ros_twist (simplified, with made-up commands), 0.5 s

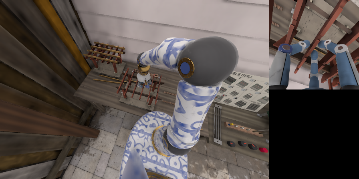R 383 216 229, 3 -6 -100, 0 100 -6, 22, tips 0 -20 147, 15 10 146, -16 10 146. Base. Camera 3 170 825, 47 14 -87, 29 -96 0

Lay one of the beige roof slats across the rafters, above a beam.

twist: {linear: {x: 0.019, y: 0.039, z: 0.095}, angular: {x: 0.00, y: 0.00, z: -0.24}}
gripper: {position: 0.022}
thumb: {thumb_x: 0.000, thumb_y: 0.000, thumb_z: 0.000}
index: {index_x: 0.000, index_y: 0.000, index_z: 0.000}
middle: {middle_x: 0.000, middle_y: 0.000, middle_z: 0.000}
cmd_vel: {linear: {x: 0.000, y: 0.000}, angular: {z: 0.000}}
